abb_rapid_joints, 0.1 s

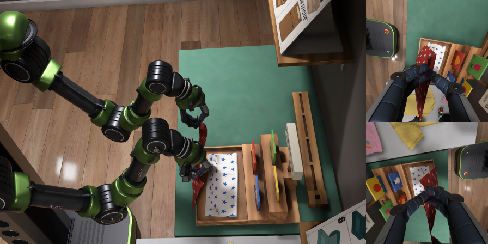R joints -17 36 116 -12 -107 -168, 603 -87 270, 11 5 -99, -99 6 -10, 0, tips 0 -5 147, 12 5 147, -12 6 147. L joints -15 36 117 -11 -108 -168, 602 101 270, 11 -6 -99, 99 7 10, 0, tips 0 5 147, 12 -5 147, -12 -5 148. Torso joints 537. Base. Camera 677 -737 1433, -8 58 -81, 100 1 -9
T_ROB_R: MoveAbsJ [-16.5,36.3,116.4,-12.2,-107.3,-167.6], vmax, fine, tool0;
T_ROB_R: g_MoveTo 0.0;
T_ROB_R: Set_thumb [0.0,-4.6,146.7];
T_ROB_R: Set_index [11.5,5.4,147.2];
T_ROB_R: Set_middle [-11.5,5.6,147.3];
T_ROB_L: MoveAbsJ [-14.8,36.0,117.3,-11.3,-107.7,-167.8], vmax, fine, tool0;
T_ROB_L: g_MoveTo 0.0;
T_ROB_L: Set_thumb [0.0,5.3,146.9];
T_ROB_L: Set_index [11.5,-5.1,147.4];
T_ROB_L: Set_middle [-11.5,-4.8,147.7];
Set_torso [537.1];
Set_base [0.0,0.0,0.0];

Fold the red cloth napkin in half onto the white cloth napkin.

T_ROB_R: MoveAbsJ [-16.1,37.3,113.6,-12.0,-106.3,-167.6], vmax, fine, tool0;
T_ROB_R: Set_thumb [0.0,12.0,138.2];
T_ROB_R: Set_index [11.5,-6.7,141.9];
T_ROB_R: Set_middle [-11.5,-6.5,141.9];
T_ROB_L: MoveAbsJ [-14.3,36.8,114.6,-10.7,-106.6,-167.6], vmax, fine, tool0;
T_ROB_L: g_MoveTo 0.4;
T_ROB_L: Set_thumb [0.0,-11.7,138.3];
T_ROB_L: Set_index [11.5,6.9,141.8];
T_ROB_L: Set_middle [-11.5,8.6,141.1];
